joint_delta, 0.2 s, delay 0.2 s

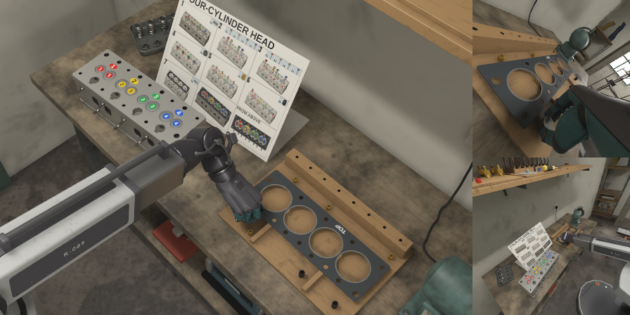R joints -17 77 108 -38 -80 88, 642 61 29, -8 -5 -100, 42 -91 1, 18, tips 15 30 122, 23 63 123, 6 63 123, -8 30 71, -17 31 62. Torso joints 708. Base. Camera 266 -555 1274, 29 51 -81, 87 -50 0

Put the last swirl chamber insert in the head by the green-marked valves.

R491526495506475485486t501513496i499494499m500495498r500498494l500499495
